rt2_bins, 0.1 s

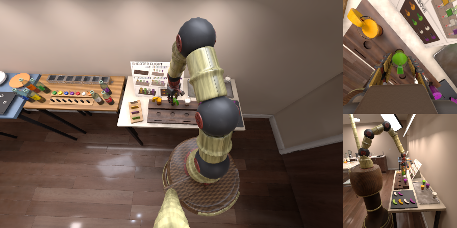R 550 -58 126, 0 0 -100, 44 -90 0, 48. Camera 37 167 1023, 40 -16 -90, -37 -93 0

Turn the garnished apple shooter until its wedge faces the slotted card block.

0 128 128 128 129 128 92 181
